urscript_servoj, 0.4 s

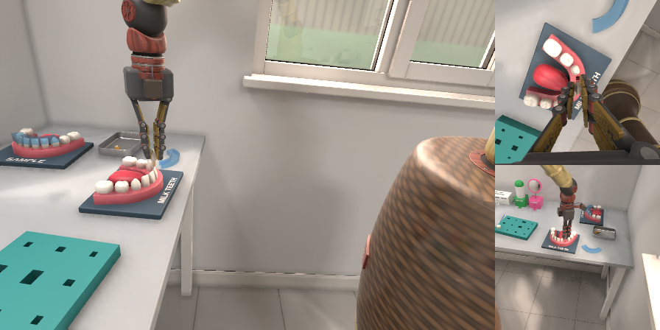R joints 4 34 34 71 1 41 -148, 686 -39 898, -1 1 -100, -59 -81 0, 11. Torso joints 302. Camera 258 409 1153, 35 -84 -42, -90 -43 10
servoj([0.0630, 0.5950, 0.5921, 1.2337, 0.0119, 0.7223, -2.5844])
rq_move(235)
set_torso([0.302])

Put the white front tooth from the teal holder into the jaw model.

servoj([0.0646, 0.6188, 0.5977, 1.2222, 0.0092, 0.7055, -2.5850])
rq_move(242)
